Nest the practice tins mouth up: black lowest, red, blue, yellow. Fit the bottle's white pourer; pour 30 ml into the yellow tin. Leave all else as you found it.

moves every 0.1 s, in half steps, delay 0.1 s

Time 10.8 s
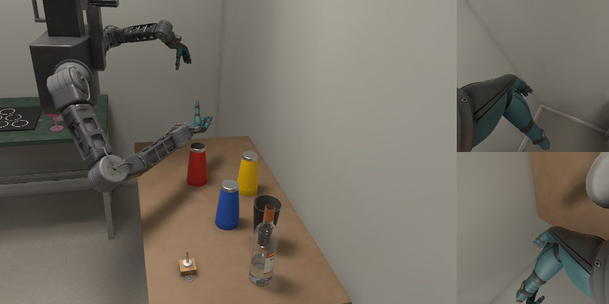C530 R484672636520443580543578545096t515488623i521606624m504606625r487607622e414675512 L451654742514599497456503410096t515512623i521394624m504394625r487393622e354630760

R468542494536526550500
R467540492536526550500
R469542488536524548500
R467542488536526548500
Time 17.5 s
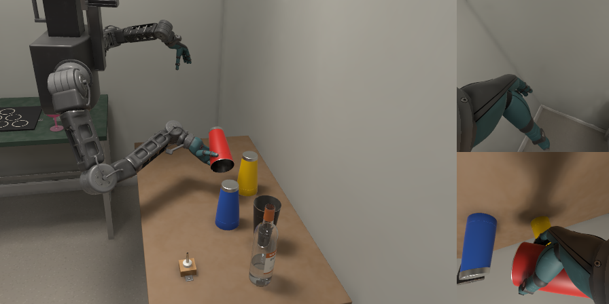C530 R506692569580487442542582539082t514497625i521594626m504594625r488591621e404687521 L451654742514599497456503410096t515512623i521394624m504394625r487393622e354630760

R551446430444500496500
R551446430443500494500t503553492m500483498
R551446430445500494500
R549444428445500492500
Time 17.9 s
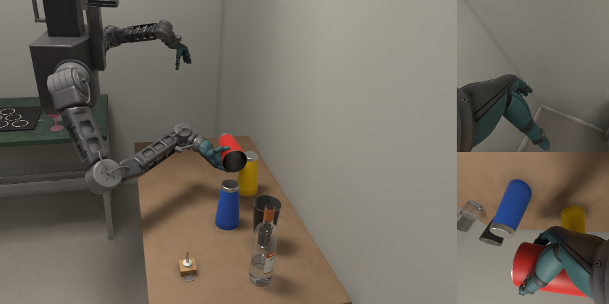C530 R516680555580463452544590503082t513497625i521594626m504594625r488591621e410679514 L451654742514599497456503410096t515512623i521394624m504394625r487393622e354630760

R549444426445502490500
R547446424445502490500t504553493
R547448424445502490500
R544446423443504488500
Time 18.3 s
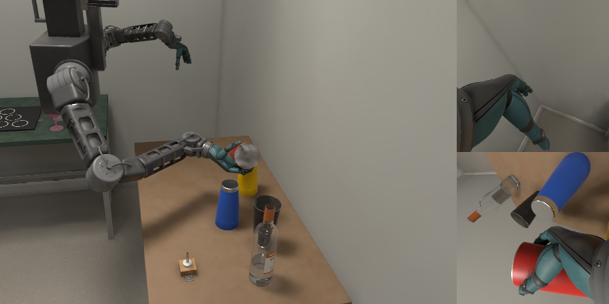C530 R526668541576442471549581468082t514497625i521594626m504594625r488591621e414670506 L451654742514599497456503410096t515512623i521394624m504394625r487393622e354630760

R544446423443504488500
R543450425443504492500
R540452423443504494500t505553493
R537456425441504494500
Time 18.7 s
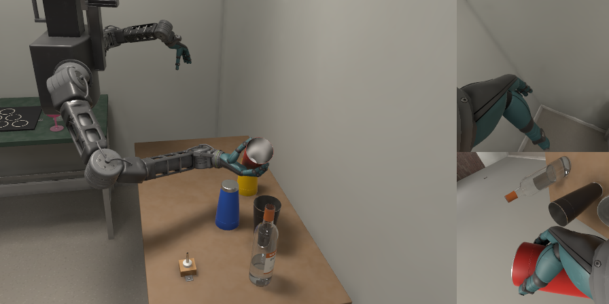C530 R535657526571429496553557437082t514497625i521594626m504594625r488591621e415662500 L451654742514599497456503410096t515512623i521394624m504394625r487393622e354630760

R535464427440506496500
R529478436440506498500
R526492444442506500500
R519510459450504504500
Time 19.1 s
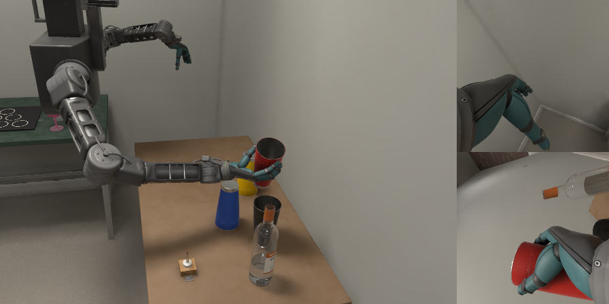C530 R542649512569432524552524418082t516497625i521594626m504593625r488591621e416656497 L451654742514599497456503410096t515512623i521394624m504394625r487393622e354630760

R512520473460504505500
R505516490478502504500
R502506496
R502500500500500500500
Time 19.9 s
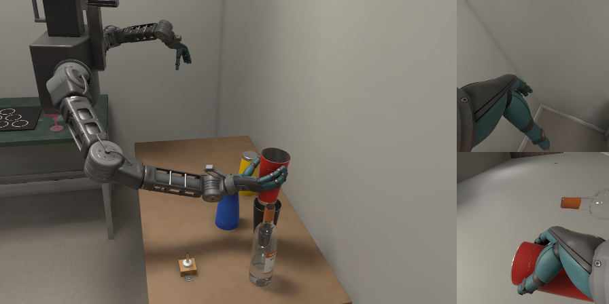C530 R545653507571443540549500413082t516497625i521594626m504593625r487591621e417654496 L451654742514599497456503410096t515512623i521394624m504394625r487393622e354630760

R499588510t499532500i500482501m500490500r500494500
R498598502t499527500i500485501m501492500r501495500
R500602498t498523501i500487501m501493500
R500592498t499521501i500488501m501494500r501496500
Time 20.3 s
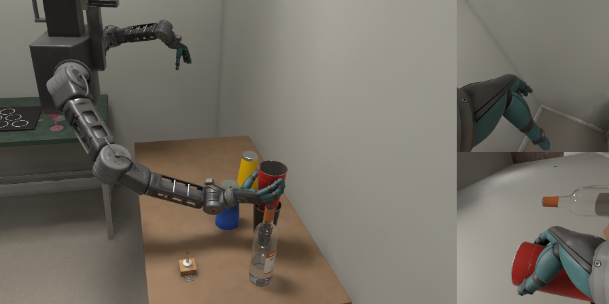C530 R544668508570440539547497412083t515496624i521594626m504594625r487591622e422662505 L451654742514599497456503410096t515512623i521394624m504394625r487393622e354630760

R500576502t499520501i500489501
R500556500t500519502i500490501m500495500
R502530500t501518502i500491501r501496500
R502510500t501517502
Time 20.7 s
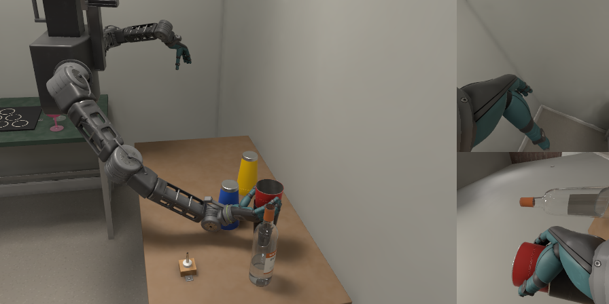C530 R544684508570440539547497412084t514495624i521594626m504594625r487591621e427668517 L451654742514599497456503410096t515512623i521394624m504394625r487393622e354630760

R502500500i500492501r500497500
Rt501517502m500496500
Rt501512502i500494501m500497500r500498500
R500500500t500504501i500498500m500499500r500499500
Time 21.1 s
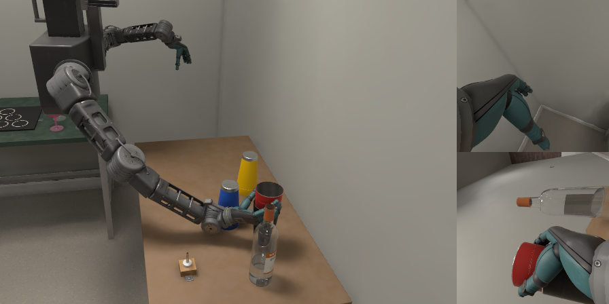C530 R544686508570440539547497412084t514495624i521594626m504594625r487591621e428669519 L451654742514599497456503410096t515512623i521394624m504394625r487393622e354630760

Rt500499500i500501500m500501500r500501500
Rt500497500i500503500m500503500r500503500
Rt501496499i500505500m500505500r500505500
Rt501494499i500509499m500513500r501513500
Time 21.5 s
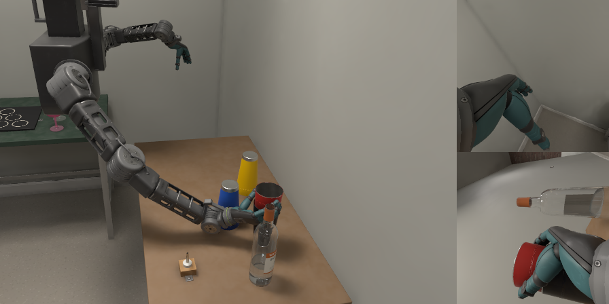C530 R544686508570440539547497412089t513492624i521597626m504595625r487593621e428669519 L451654742514599497456503410096t515512623i521394624m504394625r487393622e354630760

Rt502496499r501512500
Rt501498500m500506500
R496500496r500503500
R475496484m500499500
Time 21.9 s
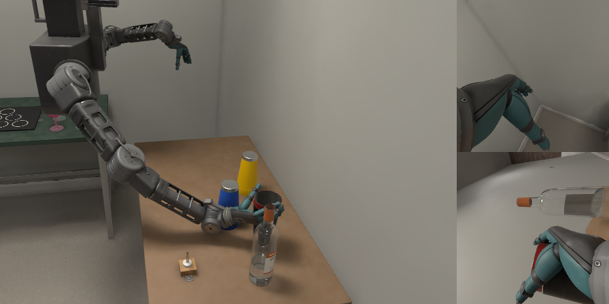C530 R544686508570440539547497412096t515487623i521606624m504608625r488607621e428669519 L451654742514599497456503410096t515512623i521394624m504394625r487393622e354630760

R448488470502500498500
R427480459510498495500
R421476462522494492500e436474420
R434472477539490487500e452476441
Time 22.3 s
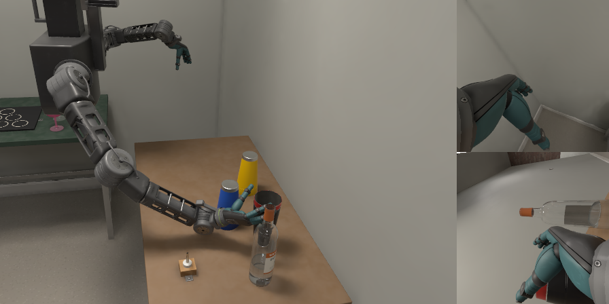C530 R535683503569438537547499412096t515487623i521606624m504607625r488607622e419667507 L451654742514599497456503410096t515512623i521394624m504394625r487393622e354630760

R449468494555488482500
R463464509561486478500
R465460515560486476500
R469460518560486474500
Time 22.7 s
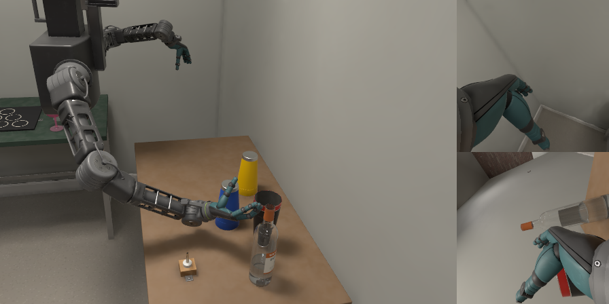C530 R523676500559421518555522420096t515487623i521606624m504607625r488607622e410663498 L451654742514599497456503410096t515512623i521394624m504394625r487393622e354630760

R474462524560486474500
R480466534560488474500
R485470541560488476500
R491478547562488475500
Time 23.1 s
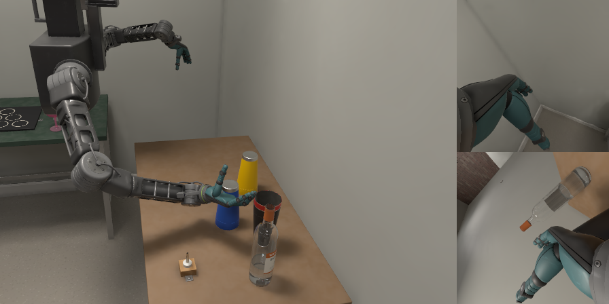C530 R517668503543411487568542440096t515487623i521606624m504607625r488607622e408664497 L451654742514599497456503410096t515512623i521394624m504394625r487393622e354630760

R494484551562488475500
R496492558563490477500
R499498562561490480500
R499506566561490480500e517532543
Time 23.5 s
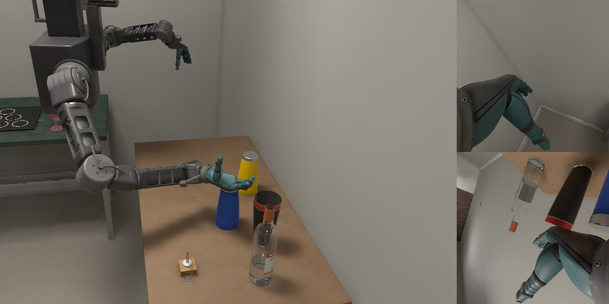C530 R515665512531419451580550467096t515487623i521606624m504607625r488607622e409669502 L451654742514599497456503410096t515512623i521394624m504394625r487393622e354630760

R499514568561492480500e517532547
R499524570561492482500
R499534570563492481500
R497544570561492484500
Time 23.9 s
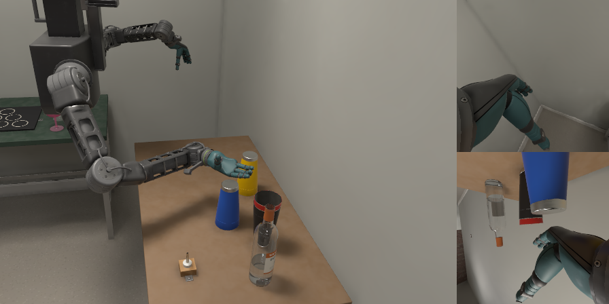C530 R515669525525443422588547494096t515487623i521606624m504607625r488607622e412676512 L451654742514599497456503410096t515512623i521394624m504394625r487393622e354630760

R497552570561494486500
R495562567559496488500
R493570563559498490500
R490578557558498492500
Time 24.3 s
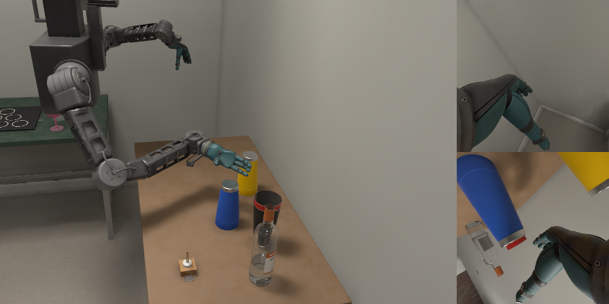C530 R514680538524478405593534516096t515487623i521606624m504607625r488607622e412684524 L451654742514599497456503410096t515512623i521394624m504394625r487393622e354630760

R488584551558500492500
R485588543558502494500
R485588537558504494500
R486586527556506494500e471518518
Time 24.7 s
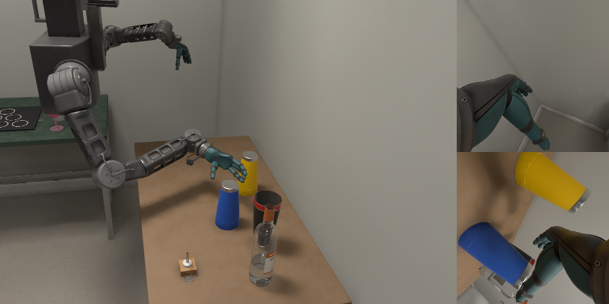C530 R512699549524516404594519527096t515487623i521606624m504607625r488607622e408690533 L451654742514599497456503410096t515512623i521394624m504394625r487393622e354630760

R489582517554508494500
R494566502548508493500
R498550494540508493500
R499526492524506496500
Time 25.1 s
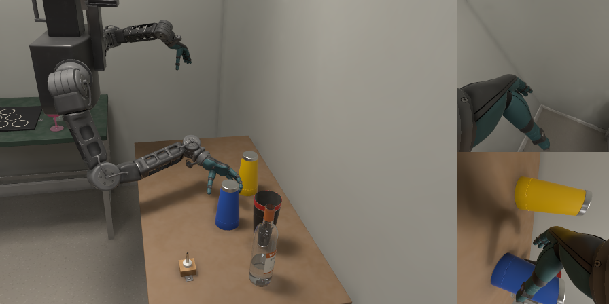C530 R509717553521549416596504527096t515487623i521606624m504607625r488607622e402693536 L451654742514599497456503410096t515512623i521394624m504394625r487393622e354630760

hold
hold
hold
hold
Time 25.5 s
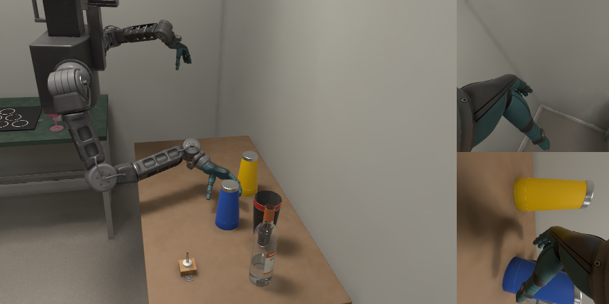C530 R509720552520558421597500525096t515487623i521606624m504607625r488607622e400694536 L451654742514599497456503410096t515512623i521394624m504394625r487393622e354630760

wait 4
R506510477
R513522453
R515536435
R515544435
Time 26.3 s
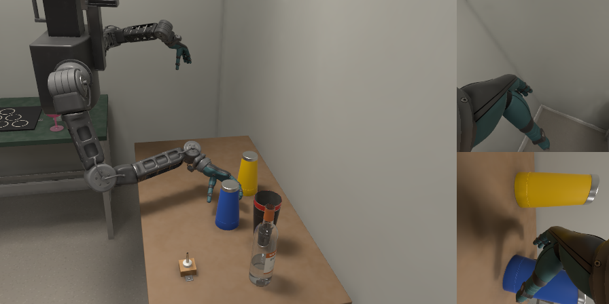C530 R511722548520557421597500525096t515487623i521606624m504607625r488607622e400693534 L451654742514599497456503410096t515512623i521394624m504394625r487393622e354630760

R514542443
R511534455
R506518473
hold
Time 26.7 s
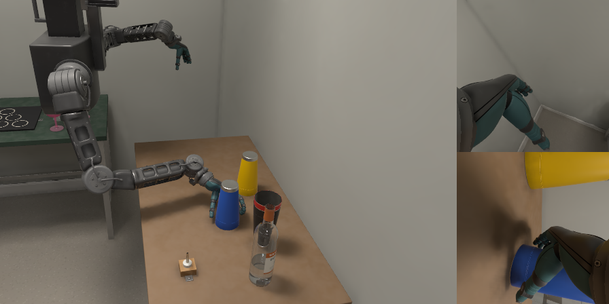C530 R514730536520557421597500525096t515487623i521606624m504607625r488607622e399692529 L451654742514599497456503410096t515512623i521394624m504394625r487393622e354630760

hold
R500500502
hold
hold
hold
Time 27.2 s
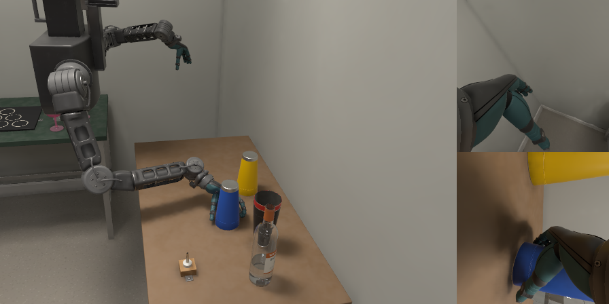C530 R514731535520557421597500525096t515487623i521606624m504607625r488607622e399692529 L451654742514599497456503410096t515512623i521394624m504394625r487393622e354630760

Rt500510502i500492501m500495500r500494500
hold
Rt500509501i500493500m500495500
Rt500503500i500495500m500495500r499495500
Rt500499500i500499500m500495500r499495500
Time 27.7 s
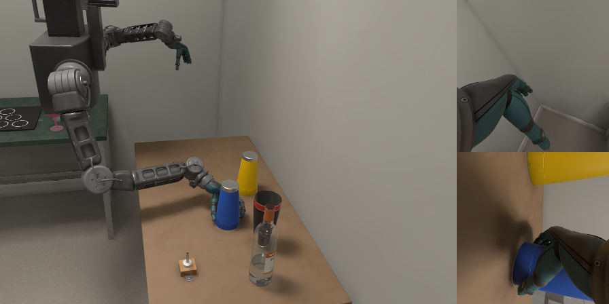C530 R514731535520557421597500525088t515496624i521598625m504601625r488601622e399692529 L451654742514599497456503410096t515512623i521394624m504394625r487393622e354630760

Rm500495500r500495500
Rm500495500r500495500
Rm500495500r500495500
Rt500502500i500498500m501500500r500495500
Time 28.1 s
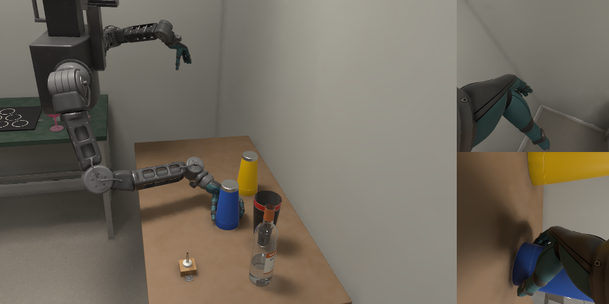C530 R514731535520557421597500525087t515494624i521597625m504595625r487594622e399692529 L451654742514599497456503410096t515512623i521394624m504394625r487393622e354630760

Rt500515502i500491501m500497500
Rt500530502i499484502m500494500
Rt501539499i499479501m500490499r500495500
Rm500489500r500494500
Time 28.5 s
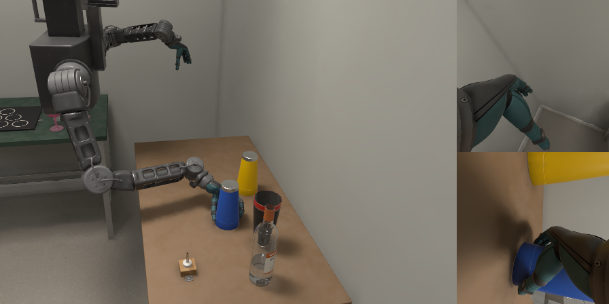C530 R514731535520557421597500525083t515497625i521595626m504595625r487593621e399692529 L451654742514599497456503410096t515512623i521394624m504394625r487393622e354630760

Ri500478500
hold
Rr501493500
Rm500489499
R502488500494498502500t503549495i499471500m500485499r501492500
R502464500487494509500t503552493i499470499r501491500
R506440500473488516500i499469499m500485499
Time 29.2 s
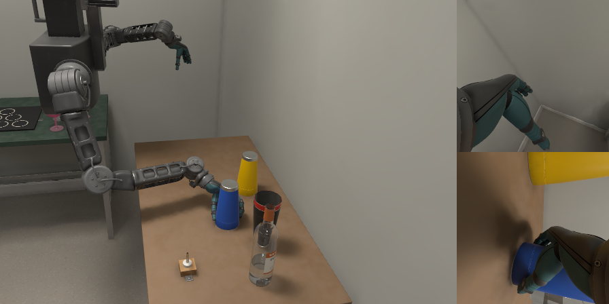C530 R514730535520556419597503526082t517498625i521595626m504594625r487591621e399692529 L451654742514599497456503410096t515512623i521394624m504394625r487393622e354630760

R508428499460484525500t500552493
R510428499452482532500
R512428497450480536500
R512430495450480536500
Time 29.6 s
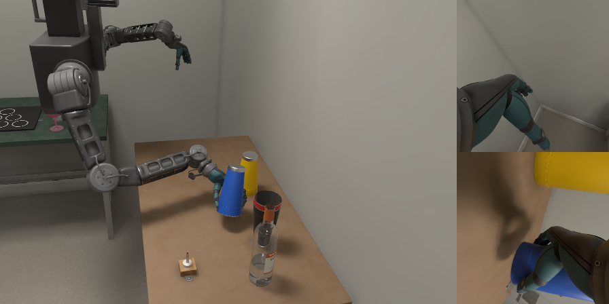C530 R515715534521535409590528532081t518498625i521595626m503594625r488591621e405688526 L451654742514599497456503410096t515512623i521394624m504394625r487393622e354630760

R511430491448480536500t499552493m501485499
R513432491448480536500
R515432489451480538500
R515432487451480538500
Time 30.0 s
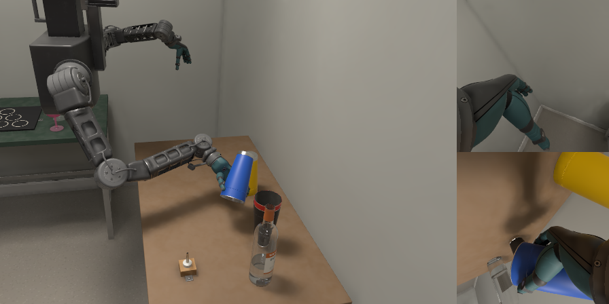C530 R518700533529508405574561527081t516498625i521595626m504594625r488592621e413683523 L451654742514599497456503410096t515512623i521394624m504394625r487393622e354630760

R517432483448480536500
R519434481448482532500
R520436478446482530500
R522438476444484526500
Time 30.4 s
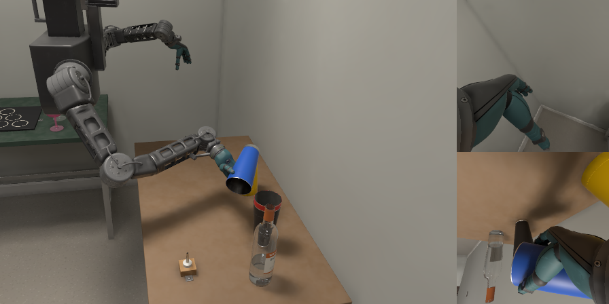C530 R522685529542482411553584509081t515498625i521595626m504594626r488592621e420676519 L451654742514599497456503410096t515512623i521394624m504394625r487393622e354630760

R526440472441484522500
R530440468441484518500
R532442466441484514500
R532440466439486511500
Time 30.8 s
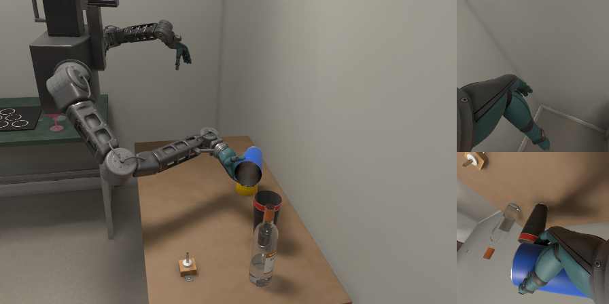C530 R528672524556456430540589477081t515498625i521595626m504594626r488592621e423669514 L451654742514599497456503410096t515512623i521394624m504394625r487393622e354630760

R532442466438488507500
R531442464438488505500
R531442462438488503500
R531442460436488501500
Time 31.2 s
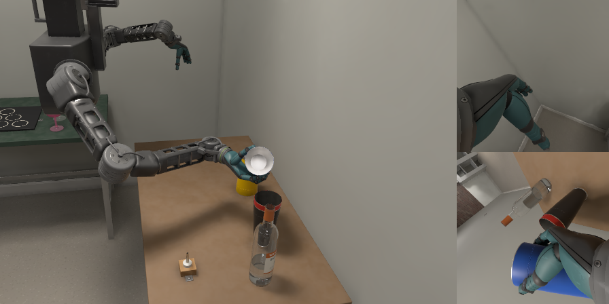C530 R534659518564434460539573443082t514498625i521595626m504595626r488592621e424662507 L451654742514599497456503410096t515512623i521394624m504394625r487393622e354630760

R531446462436488501500
R527452462436488503500
R525460464436488505500
R522470466436490507500
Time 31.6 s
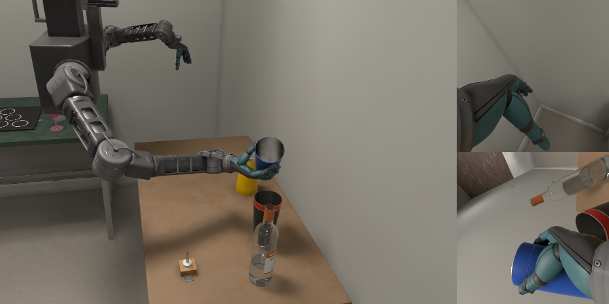C530 R540648512567426499544541420082t514498625i521595626m504594626r488592621e422654500 L451654742514599497456503410096t515512623i521394624m504394625r487393622e354630760

R518484471436490509500
R512496475443492510500e490468477
R509508481453494509500
R505510490468496506500t503552493r500490501
